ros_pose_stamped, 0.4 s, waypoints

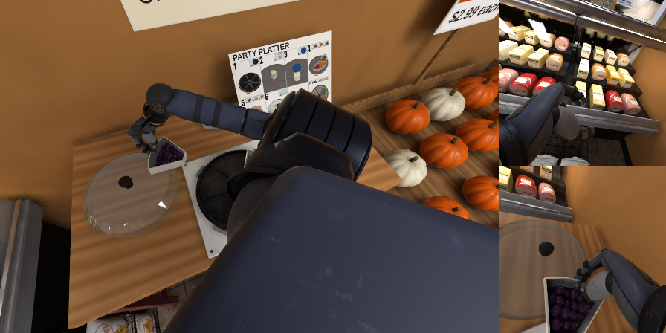R 527 -312 978, -6 13 -99, 99 14 -4, 0, tips 16 38 123, 25 48 124, 7 51 123, -11 43 56, -22 41 51. L 498 371 1046, 70 -33 -64, -42 -91 0, 52, tips 15 -13 124, 24 -80 125, 6 -80 125, -10 -40 66, -22 -39 60. Base. Head -68 58. Camera 77 -63 1530, 20 -48 -85, -92 -38 0
right_pose: {position: {x: 0.5274, y: -0.3123, z: 0.9779}, orientation: {x: -0.656, y: -0.752, z: -0.027, w: 0.065}}
right_gripper: {position: 0.0000}
right_thumb: {thumb_x: 0.0159, thumb_y: 0.0382, thumb_z: 0.1228}
right_index: {index_x: 0.0247, index_y: 0.0483, index_z: 0.1240}
right_middle: {middle_x: 0.0074, middle_y: 0.0506, middle_z: 0.1234}
right_ring: {ring_x: -0.0105, ring_y: 0.0425, ring_z: 0.0561}
right_little: {little_x: -0.0219, little_y: 0.0414, little_z: 0.0507}
left_pose: {position: {x: 0.4984, y: 0.3714, z: 1.0459}, orientation: {x: 0.884, y: -0.196, z: 0.414, w: 0.093}}
left_gripper: {position: 0.0518}
left_thumb: {thumb_x: 0.0150, thumb_y: -0.0135, thumb_z: 0.1245}
left_index: {index_x: 0.0238, index_y: -0.0801, index_z: 0.1254}
left_middle: {middle_x: 0.0064, middle_y: -0.0804, middle_z: 0.1254}
left_ring: {ring_x: -0.0097, ring_y: -0.0401, ring_z: 0.0657}
left_little: {little_x: -0.0217, little_y: -0.0389, little_z: 0.0600}
base: {forward: 0.0000, left: 0.0000, turn_left: 0.000}
head: {pan: -1.178, tilt: 1.018}

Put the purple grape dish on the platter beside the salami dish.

right_pose: {position: {x: 0.4261, y: -0.2695, z: 0.9780}, orientation: {x: -0.465, y: -0.882, z: -0.018, w: 0.071}}
right_thumb: {thumb_x: 0.0199, thumb_y: 0.0682, thumb_z: 0.1068}
right_index: {index_x: 0.0190, index_y: 0.0345, index_z: 0.1171}
right_middle: {middle_x: 0.0051, middle_y: 0.0377, middle_z: 0.1152}
right_ring: {ring_x: -0.0107, ring_y: 0.0427, ring_z: 0.0559}
right_little: {little_x: -0.0211, little_y: 0.0406, little_z: 0.0515}
left_pose: {position: {x: 0.4980, y: 0.3716, z: 1.0460}, orientation: {x: 0.884, y: -0.196, z: 0.414, w: 0.092}}
left_gripper: {position: 0.0521}
left_thumb: {thumb_x: 0.0151, thumb_y: -0.0129, thumb_z: 0.1244}
left_index: {index_x: 0.0238, index_y: -0.0807, index_z: 0.1254}
left_middle: {middle_x: 0.0070, middle_y: -0.0806, middle_z: 0.1254}
left_ring: {ring_x: -0.0099, ring_y: -0.0399, ring_z: 0.0663}
left_little: {little_x: -0.0216, little_y: -0.0389, little_z: 0.0601}
head: {pan: -1.177, tilt: 1.018}
